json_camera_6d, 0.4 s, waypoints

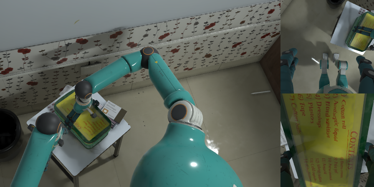R -255 96 1748, -14 47 87, -71 56 -42, 126, tips 0 -84 140, 12 84 140, -12 84 140. L -300 192 1369, -13 43 89, 46 -77 44, 126, tips 0 75 145, 12 -74 147, -12 -74 147. Camera 2189, 13 -43 -89
{"right": {"position": [-0.255, 0.096, 1.748], "rotation": [0.687, 0.680, -0.258, -0.713, 0.559, -0.423], "gripper": 0.126, "thumb": [0.000, -0.084, 0.140], "index": [0.012, 0.084, 0.140], "middle": [-0.012, 0.084, 0.140]}, "left": {"position": [-0.300, 0.192, 1.369], "rotation": [-0.879, -0.466, 0.100, 0.460, -0.772, 0.439], "gripper": 0.126, "thumb": [0.000, 0.075, 0.145], "index": [0.012, -0.074, 0.147], "middle": [-0.012, -0.074, 0.147]}}

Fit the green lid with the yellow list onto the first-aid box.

{"right": {"position": [-0.255, 0.104, 1.745], "rotation": [0.687, 0.680, -0.257, -0.712, 0.560, -0.423], "gripper": 0.126, "thumb": [0.000, -0.064, 0.147], "index": [0.012, 0.068, 0.147], "middle": [-0.012, 0.067, 0.147]}, "left": {"position": [-0.300, 0.192, 1.369], "rotation": [-0.879, -0.466, 0.100, 0.460, -0.772, 0.439], "gripper": 0.126, "thumb": [0.000, 0.075, 0.145], "index": [0.012, -0.074, 0.147], "middle": [-0.012, -0.074, 0.147]}}
